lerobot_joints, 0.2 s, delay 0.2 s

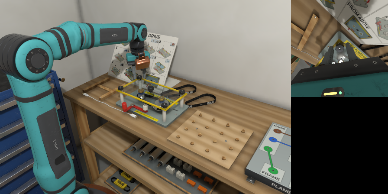R joints 5 -3 105 0 78 134, 623 -47 103, 0 0 -100, 66 -75 0, 39. Camera -297 -589 612, 75 42 -51, 46 -89 -5
{"j1.pos": 4.6, "j2.pos": -2.9, "j3.pos": 104.7, "j4.pos": -0.2, "j5.pos": 78.0, "j6.pos": 134.2, "grip.pos": 36}

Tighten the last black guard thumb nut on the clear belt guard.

{"j1.pos": 4.7, "j2.pos": -2.9, "j3.pos": 104.7, "j4.pos": 0.0, "j5.pos": 78.0, "j6.pos": 72.7, "grip.pos": 36}
